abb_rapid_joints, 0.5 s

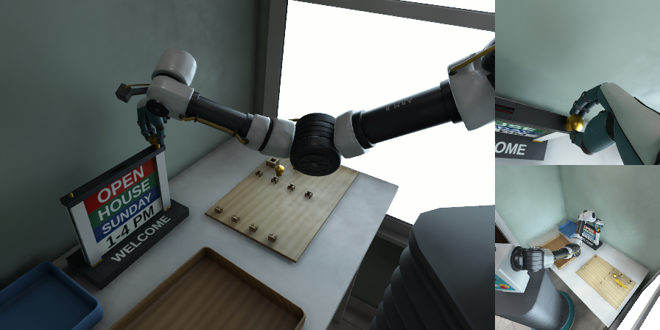R joints 42 26 67 -5 -83 42, 572 -523 255, 0 1 -100, 56 -83 0, 19, tips 9 30 123, 24 64 125, 7 66 124, -9 40 60, -21 40 55. Torso joints 456. Base. Camera 438 218 698, -11 -81 -58, -99 11 3
MoveAbsJ [42.0,25.8,66.8,-5.1,-83.3,42.4], vmax, fine, tool0;
g_MoveTo 19.4;
Set_thumb [8.9,30.4,123.2];
Set_index [24.2,64.2,124.6];
Set_middle [6.9,65.5,124.3];
Set_ring [-9.4,40.3,60.3];
Set_little [-20.6,40.1,54.7];
Set_torso [456.3];
Set_base [0.0,0.0,0.0];

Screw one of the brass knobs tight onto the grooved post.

MoveAbsJ [56.4,19.0,40.8,-25.7,-90.5,76.4], vmax, fine, tool0;
g_MoveTo 5.0;
Set_thumb [19.0,35.9,122.2];
Set_index [22.9,61.9,123.6];
Set_middle [5.4,63.0,123.2];
Set_ring [-10.4,41.3,56.7];
Set_little [-20.7,40.1,52.2];
Set_base [0.1,0.1,0.0];
